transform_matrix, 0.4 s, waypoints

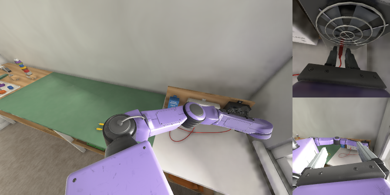R 314 -218 478, 25 97 -7, 97 -25 7, 94. L 741 182 79, 45 49 -75, 74 -67 0, 28. Base. Head 66 44. Camera 83 75 653, 29 66 -69, 91 -40 0
right matrix: -0.051 0.966 0.252 0.314 0.085 -0.248 0.965 -0.218 0.995 0.071 -0.070 0.478; gripper: 0.094
left matrix: 0.497 0.745 0.446 0.741 0.557 -0.667 0.494 0.182 0.665 0.003 -0.747 0.079; gripper: 0.028
base: 0.000 0.000 0.000
head: 1.154 0.765

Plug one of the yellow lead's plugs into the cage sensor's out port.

right matrix: -0.051 0.966 0.253 0.314 0.085 -0.248 0.965 -0.218 0.995 0.071 -0.070 0.478
left matrix: 0.496 0.745 0.447 0.736 0.555 -0.667 0.496 0.177 0.667 0.002 -0.745 0.087; gripper: 0.031
